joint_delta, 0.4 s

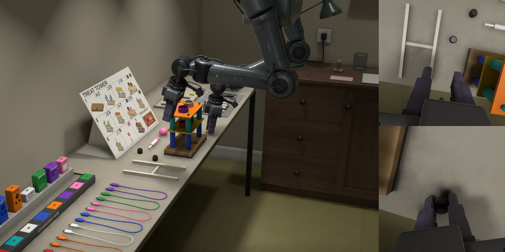R joints -24 2 -20 94 10 -61 -20, 271 -119 23, 14 8 -99, 50 -87 0, 21. L joints -28 0 -1 126 7 -83 -5, 328 250 209, 28 0 -96, 1 -100 0, 30. Torso joints 638. Base. Camera -352 2002 926, 30 -88 -37, -95 -32 0

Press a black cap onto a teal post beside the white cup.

R529547381616686379554480 L501500500500500500500500
